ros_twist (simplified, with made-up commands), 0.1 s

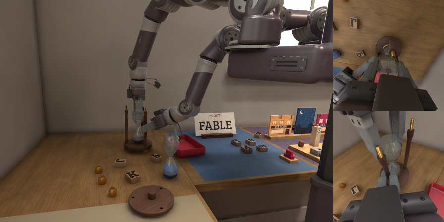R 475 249 106, 79 36 -50, 41 -91 0, 12. L 527 257 155, 0 0 -100, 92 -39 0, 55. Base. Camera -255 704 365, 77 -60 -21, -61 -79 3

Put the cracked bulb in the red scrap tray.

right_twist: {linear: {x: 0.000, y: 0.000, z: 0.000}, angular: {x: 0.00, y: 0.00, z: 0.00}}
right_gripper: {position: 0.000}
left_twist: {linear: {x: -0.002, y: -0.001, z: 0.025}, angular: {x: 0.00, y: 0.00, z: 0.00}}
left_gripper: {position: 0.053}
cmd_vel: {linear: {x: 0.000, y: 0.000}, angular: {z: 0.00}}
